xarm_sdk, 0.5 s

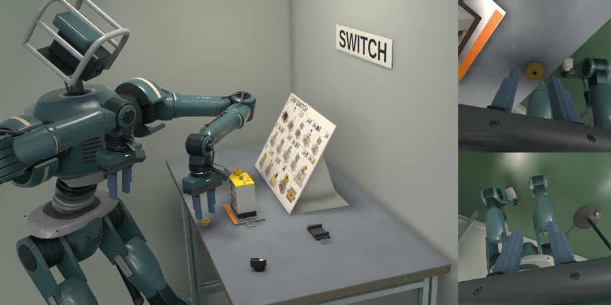R 276 -120 1023, -17 -1 -99, 0 -100 1, 33. L 307 163 846, 0 0 -100, -20 -98 0, 39. Base. Camera 1269 -998 1586, -56 75 -35, 82 57 -7
right.set_servo_cartesian([276.3, -120.0, 1022.6, 179.7, 9.8, 0.0])
right.set_gripper_position(258)
left.set_servo_cartesian([307.2, 163.5, 845.7, 179.8, -0.2, -11.7])
left.set_gripper_position(304)
base.move(0.0, 0.0, 0.0)

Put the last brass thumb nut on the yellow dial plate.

right.set_servo_cartesian([276.4, -119.9, 1022.6, 179.7, 9.8, 0.0])
left.set_servo_cartesian([307.1, 163.8, 817.1, 180.3, 0.0, -11.7])
base.move(0.1, -0.1, 0.0)
